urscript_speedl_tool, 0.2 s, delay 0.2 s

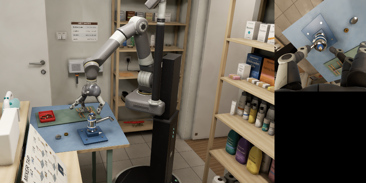R -251 654 1488, 0 100 0, -96 0 26, 61, tips 0 -43 176, 30 123 159, 0 41 178, -30 123 159. Base. Camera 834, 2 33 94, 100 -5 0

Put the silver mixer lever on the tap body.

speedl(in_tool([-0.123, 0.104, -0.077, 0.00, 0.05, 0.55]), a=5)
rq_move(166)
set_thumb([0.000, 0.006, 0.000])
set_index([0.000, 0.000, 0.000])
set_middle([0.000, -0.007, 0.000])
set_ring([0.000, 0.000, 0.000])
set_base([0.000, 0.000, 0.00])
